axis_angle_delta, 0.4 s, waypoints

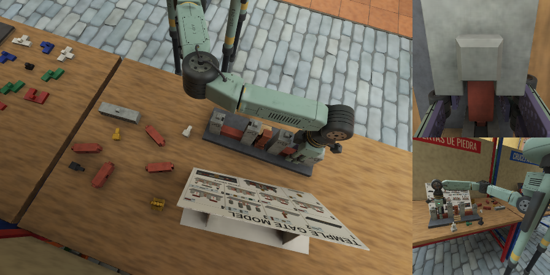R 562 518 52, 0 0 -100, 100 0 0, 36. Base. Camera 891 274 761, -36 -8 -93, -34 94 5

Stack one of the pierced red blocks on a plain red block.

position: 0.0 0.0 0.7; rotation: 0.09 0.99 0.11 0.1; gripper: 4.1
base: 0.0 0.0 0.0
